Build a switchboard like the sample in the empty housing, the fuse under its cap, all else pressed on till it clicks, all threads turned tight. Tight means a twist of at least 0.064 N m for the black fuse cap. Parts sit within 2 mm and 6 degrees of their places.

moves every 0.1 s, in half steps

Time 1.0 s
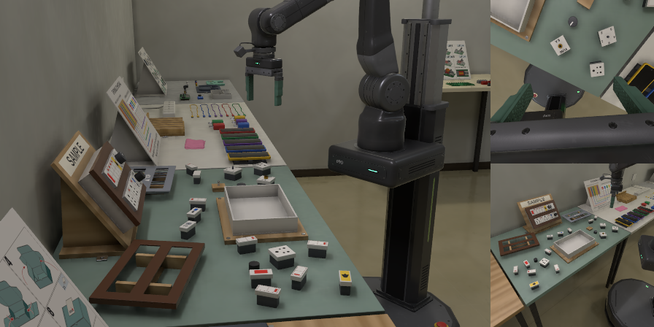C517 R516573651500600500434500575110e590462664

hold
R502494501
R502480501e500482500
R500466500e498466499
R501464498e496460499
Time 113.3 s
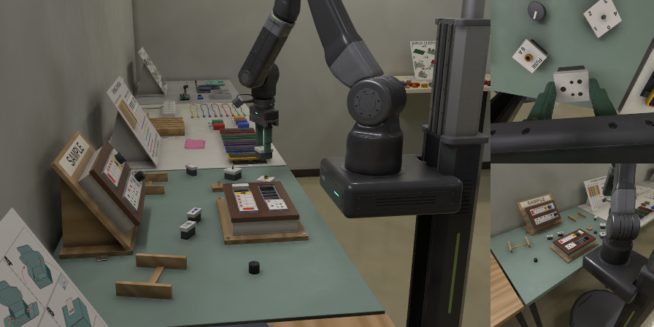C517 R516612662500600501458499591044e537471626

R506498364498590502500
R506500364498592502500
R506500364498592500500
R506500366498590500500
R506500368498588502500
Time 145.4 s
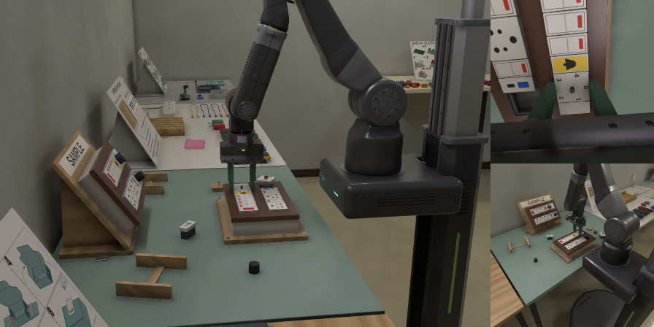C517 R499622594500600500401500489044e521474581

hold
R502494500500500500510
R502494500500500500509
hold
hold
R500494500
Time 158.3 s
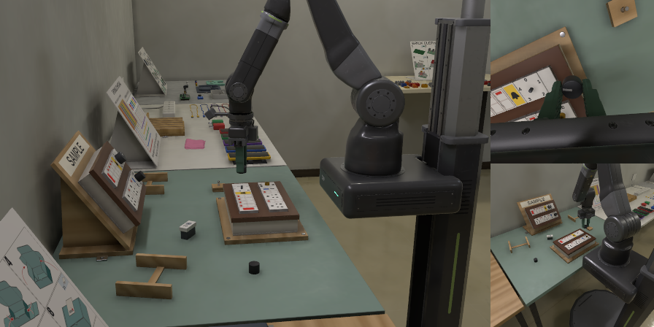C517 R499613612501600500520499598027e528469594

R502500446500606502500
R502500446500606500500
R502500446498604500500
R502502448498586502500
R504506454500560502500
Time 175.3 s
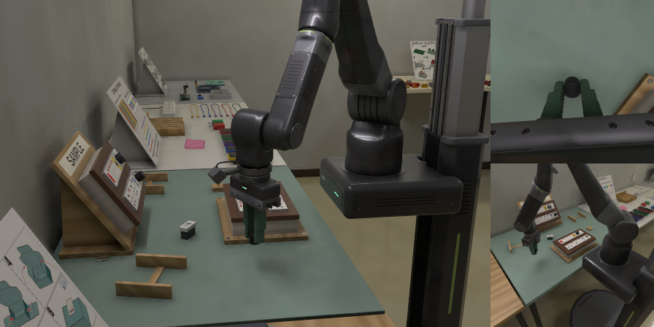C517 R506617512500600500438500578022e543479534

R511442596500430500500
R513474622500410500500
R514492631502402500500
R516500635502400500500
R516500637500398500500
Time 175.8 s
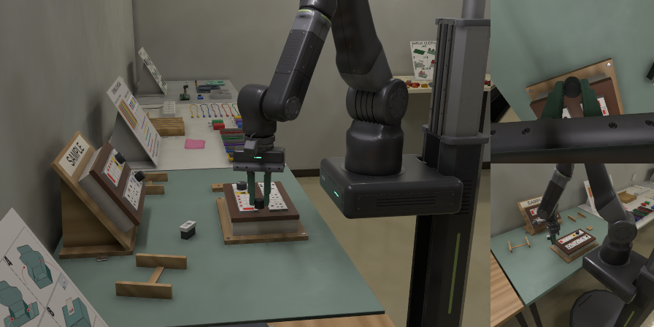C517 R510612544500600500400500505022e545468552

R516500637500398500500
R516500635502398502500
R516500631502402502500
R515500627502406500500
R513500624502408500500
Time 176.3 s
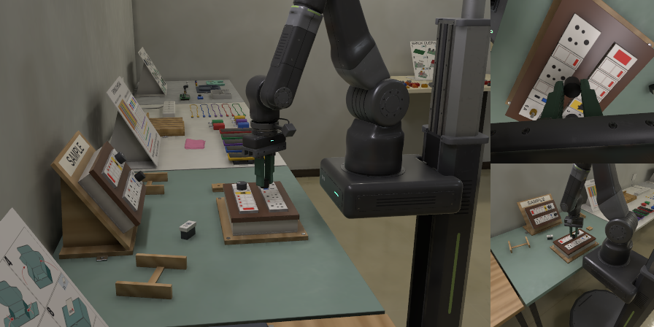C517 R514612579500600499434500425022e540465570

R513500622502410500500
R513502610502424500500
R511506590502442500500
R507506559502466500500
R503504527500486500500
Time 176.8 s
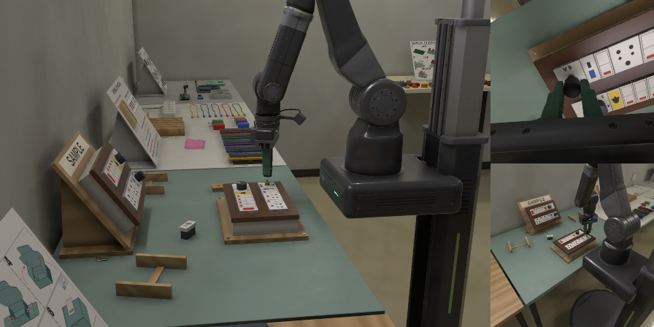C517 R517613602500600500481500402022e536465587

hold
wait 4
R500500498
hold
R500500498
hold
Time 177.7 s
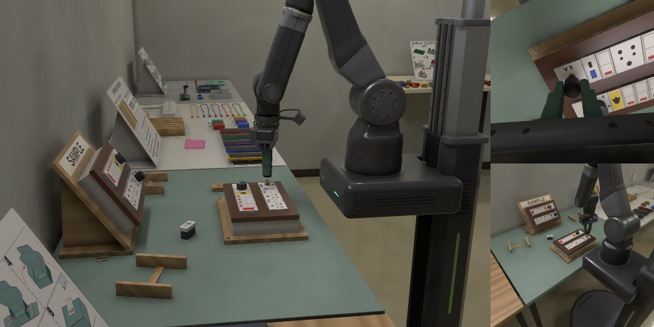C517 R516613602500600500482500402022e535465587

hold
R500508500
R500516500
R500520500
R502518500
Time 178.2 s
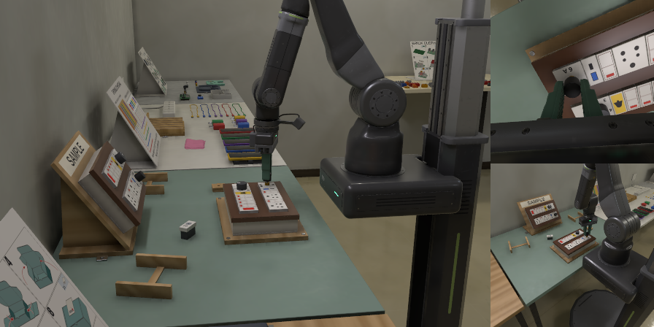C517 R516616602500600500482500402022e531467587

R502516500
R502514500
hold
hold
R500502500500548500500
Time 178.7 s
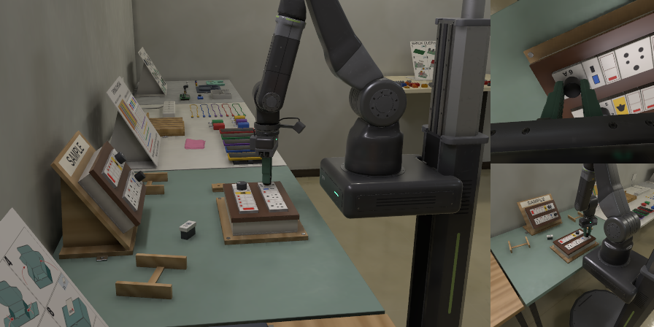C517 R516618602500600500478500402022e528469586

R500502500500598500500
R500502500502620500500
R500502500502622500500
R500502500500622500500
R502502500500622500500
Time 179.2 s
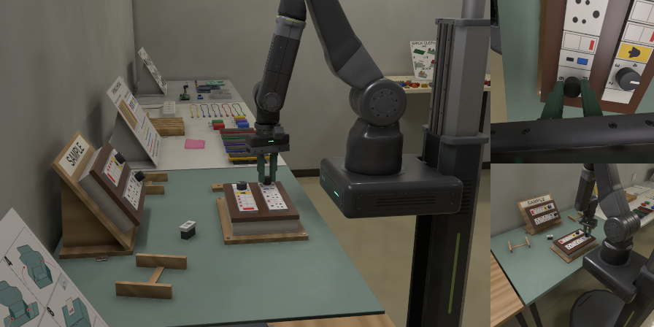C517 R516618602500600500403500474022e528469586

R502502500500622500500
R500502500500620500500
R500502500500620500500
R500502500500622500500
R500502500500622500500
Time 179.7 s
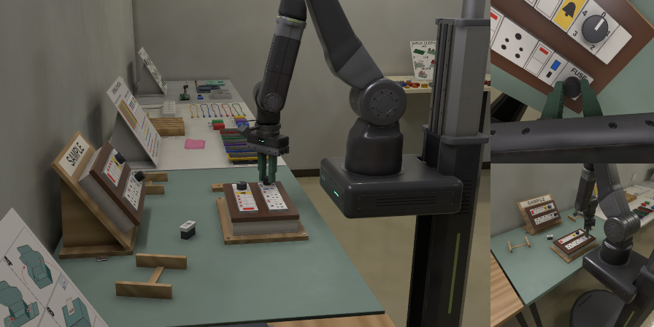C517 R516618602500600500434500575022e528469586

R500502500500622500500
R500502500500622500500
R500502500500622500500
R500502500500622500500
R500502500500622500500
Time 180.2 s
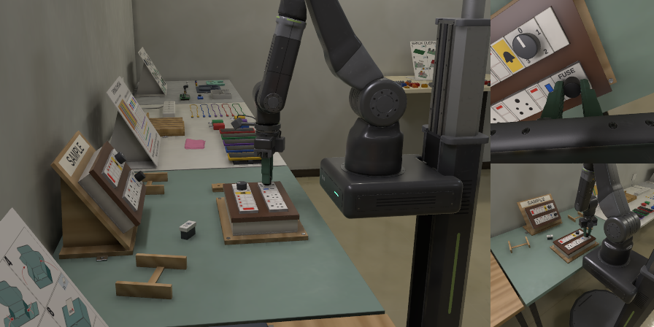C517 R516618602500600500527500596022e528469586

R500502500500620500500
R500502500500620500500
R500502500500622500500
R500502500500622502500
R500502500500622502500
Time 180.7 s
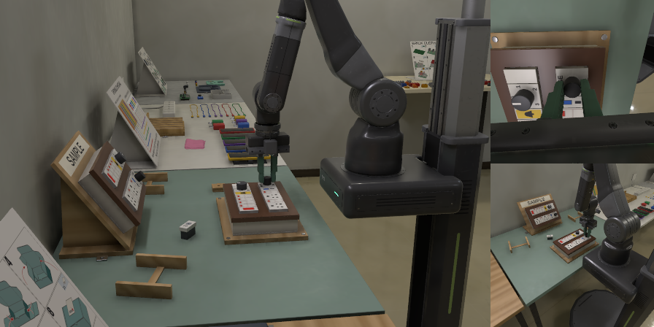C517 R516619602500600500600500508022e528469586

R500502500500622500500
R500502500500622500500
R500502500500622500500
R500502500500622500500
R500502500500614500500
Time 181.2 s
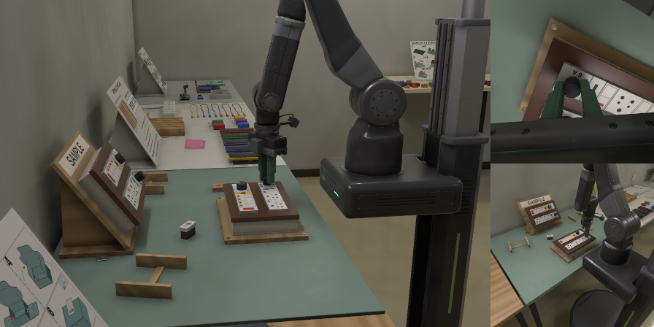C517 R516619602500600500551499414022e527469586

R500502500502572500500
hold
R500502500500506502500
hold
R500502500500500500500
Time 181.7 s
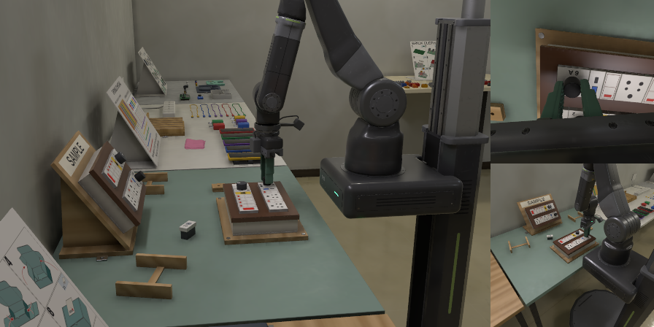C517 R516619602500600500532500405022e527469586

hold
hold
R500502500500500500510
R500502500500500500507
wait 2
R502500500500492500500
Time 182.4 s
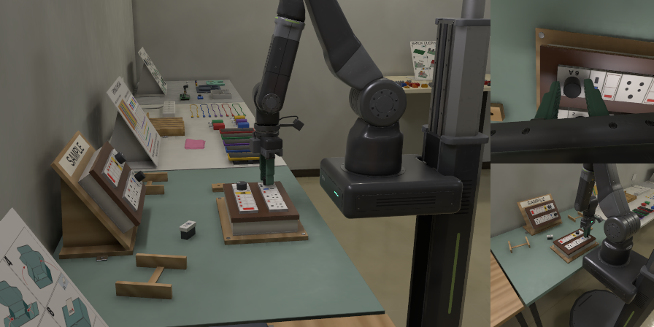C517 R516619602500600500532500405032e527470586

R502498500500450500500
R502498500500406500500
R502500500500386500500
R502500500500380500500
R500500500500380500500
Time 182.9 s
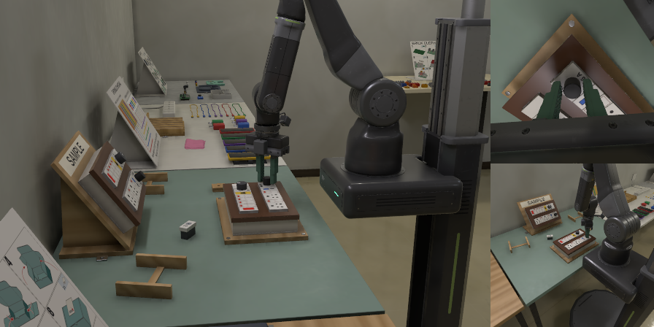C517 R516619602500600500584500446029e527470586

R500500500500380500500
R502500500500380500500
R502498500500380500500
R500498500498380500500
R500500500498380500500
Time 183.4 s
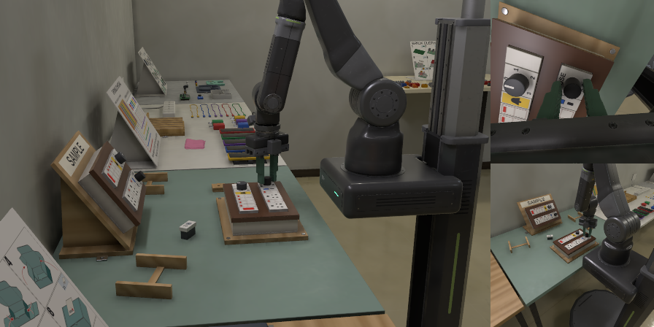C517 R516619602500600500579500561029e527470586

R502500500500380500500
R502500500500380500500
R502498498500380500500
R502500500500380500500
R502500500500380500500
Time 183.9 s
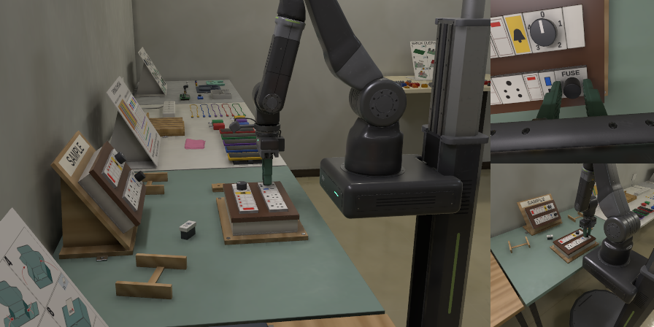C517 R516619602500600500492500600029e527470586

R500500500500380500500
R500498500500380500500
R502498500500380500500
R502500500500380500500
R502500500500380500500
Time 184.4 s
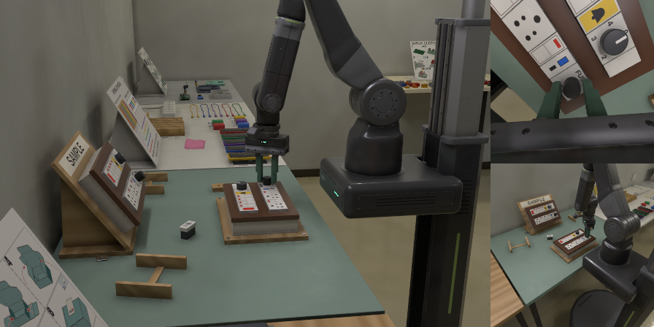C517 R516619602500600500403500526029e527470586

R500500500500378500500
R500498500500378500500
R502498500500380500500
R502500500500380500500
R502500500498380500500
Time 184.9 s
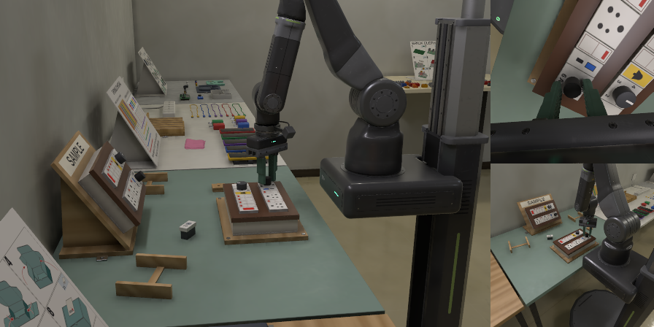C517 R516619602500600500426500433029e527470586

R500500500498388500471
R500498500500430502500
R502498500500474500500
R502500498500496500500
R502500500
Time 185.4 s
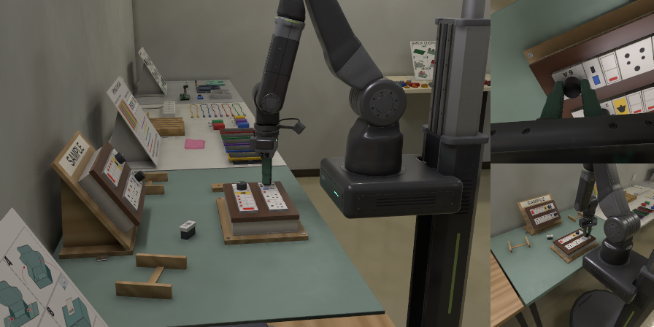C517 R516619602500600500482500402022e527470586

hold
R502500500500508500500
R502500500500550500500
R502500500500594500500
R502500500500616500500
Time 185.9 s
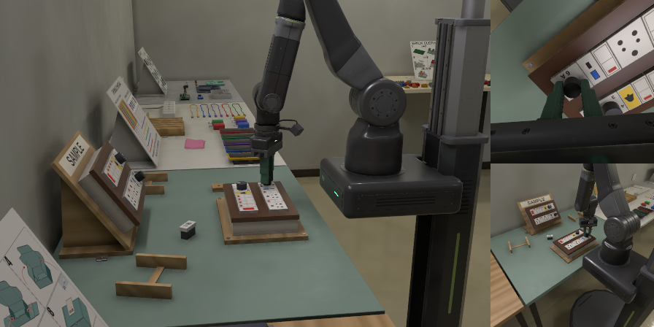C517 R516619602500600500449500414022e527470586

R502500500500620500500
R502500500500620500500
R500500500500620500500
R500500500500620500500
R500500500500620500500
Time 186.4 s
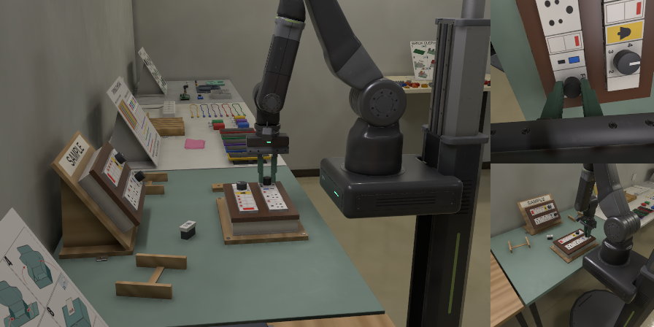C517 R516619602500600500400500496022e527470586

R500500500500620500500
R500500500500620500500
R500500500500620500500
R500500500500620500500
R500500500500620500500
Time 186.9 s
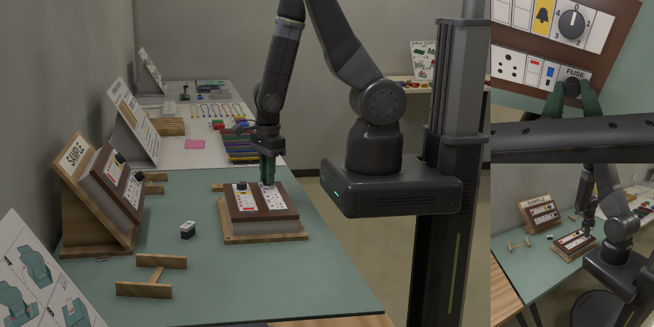C517 R516619602500600500462500592022e527470586

R500500500500620500500
R500500500500620500500
R500500500500620500500
R500500500500620500500
R500500500500620500500
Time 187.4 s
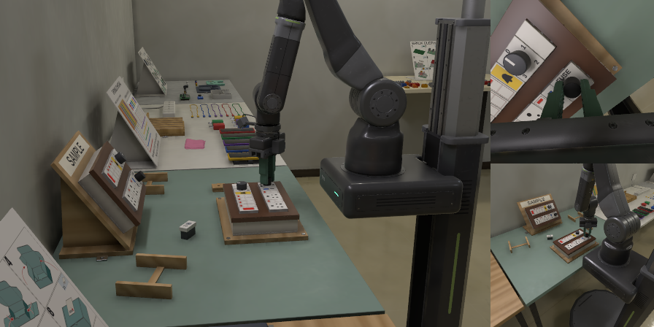C517 R516619602500600500557500582022e527470586

R500500500500622500500
R500500502500622500500
R500500502500620500500
R500500502500620500500
R500500502500620500500
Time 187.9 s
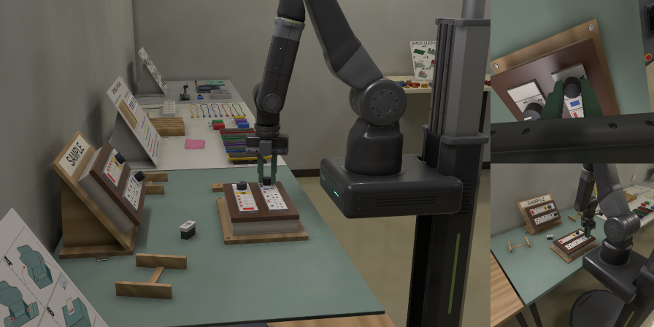C517 R516619602500600500597500474022e527470586

R500500502500620500500
R502500500500620500500
R502500500500612500500
R502500500500572500500
hold
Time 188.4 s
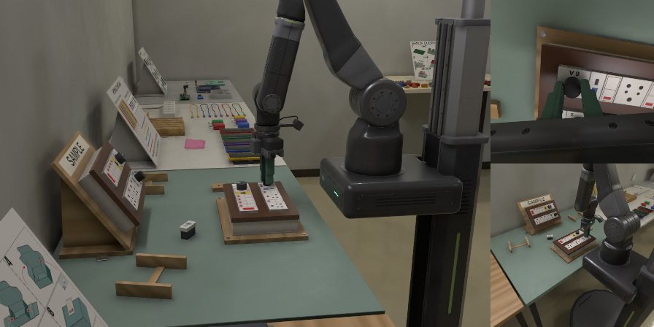C517 R516619602500600500533500406022e527470586

hold
R502500500500500500500
hold
hold
R502500500500500500510
R502500500500500500507
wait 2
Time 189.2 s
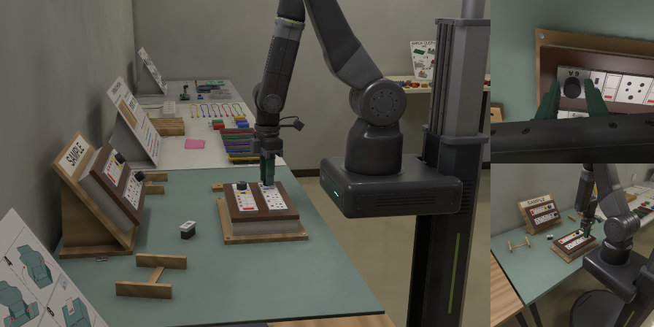C517 R516619602500600500532500405029e527470586

R500500500500492500500
R500500500500450500500
R500500500500406500500
R502498500500386500500
R502498500500382500500
